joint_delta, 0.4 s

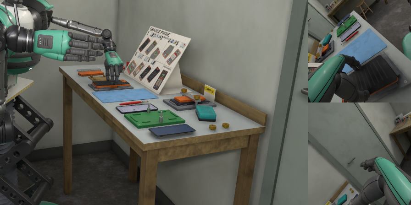R joints 21 18 55 139 -105 91 -120, 394 -346 1167, 54 82 -20, 84 -54 9, 96, tips 15 -12 123, 21 106 124, 4 106 125, -13 107 122, -28 104 102. L joints 104 110 -110 110 119 -60 -70, 343 429 857, 0 0 -100, -52 85 0, 61, tips 15 -12 124, 24 -87 125, 7 -90 125, -10 -42 58, -22 -41 52. Torso joints 226. Camera 645 -1410 1354, -4 95 -31, 100 7 7

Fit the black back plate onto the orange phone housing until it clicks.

R500500500500500500500500 L499499499500498501501510t500509500i500497500m499501500r500502508l501501507
